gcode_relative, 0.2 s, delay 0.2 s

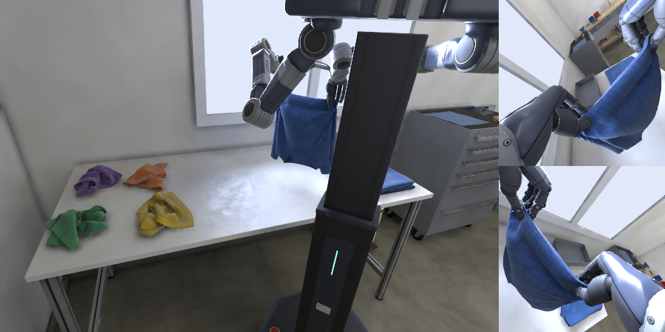R 312 189 1223, 15 2 -99, 97 18 15, 4, tips 11 32 125, 22 51 126, 4 51 127, -12 47 122, -28 48 109. L 357 391 1223, 12 -8 -99, -84 52 -15, 0, tips 21 -36 125, 22 -53 127, 3 -50 125, -11 -44 120, -27 -49 109. Base. Camera -828 -27 1491, 80 40 -46, 46 -89 4

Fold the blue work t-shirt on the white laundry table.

T1 G91 G1 X0.0 Y0.0 Z0.0 A0.0 B0.0 C0.0 S0.0
T2 G91 G1 X0.0 Y0.0 Z0.0 A0.0 B0.0 C0.0 S0.0
M100 (base) -5.6 6.9 -6.0
